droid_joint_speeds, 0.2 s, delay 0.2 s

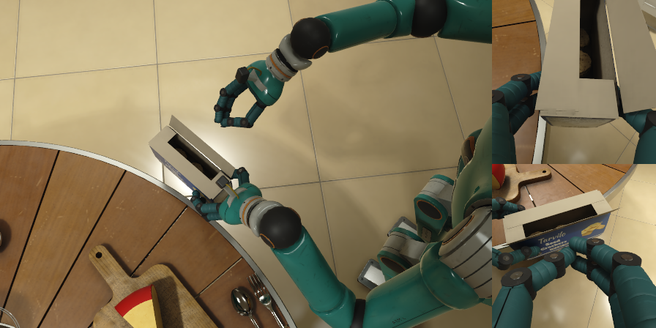R joints 97 10 -44 75 54 -62 94, 573 259 157, 30 70 -64, 92 -40 0, 0, tips 0 -6 145, 12 3 146, -12 3 146. L joints 29 29 26 130 -146 88 -87, 521 370 76, 76 -6 -65, -7 -100 1, 56, tips 0 40 146, 12 -33 147, -12 -33 147. Torso joints 373. Camera 267 566 1043, 22 -27 -94, -78 -62 -1

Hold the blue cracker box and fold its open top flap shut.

[0.00, 0.00, 0.00, 0.00, 0.00, 0.00, 0.00, 1.00, 0.000, 0.000, 0.000, 0.000, 0.000, 0.000, 0.000, 0.000, 0.000, 0.00, 0.00, -0.01, 0.00, -0.01, 0.00, 0.00, 0.67, 0.000, 0.000, 0.000, 0.000, 0.000, 0.000, 0.000, 0.000, 0.000, 0.000]
